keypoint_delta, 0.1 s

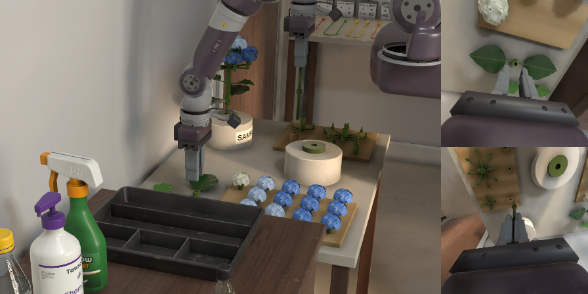R 218 478 1816, 1 100 0, -31 0 -95, 7. L -45 663 1509, 0 100 0, -30 0 -96, 24. Base. Camera 1446, 1 37 93, 100 -2 0

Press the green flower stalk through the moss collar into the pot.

R507494452498501491502500505 L500500500501500499501500499 B500500500
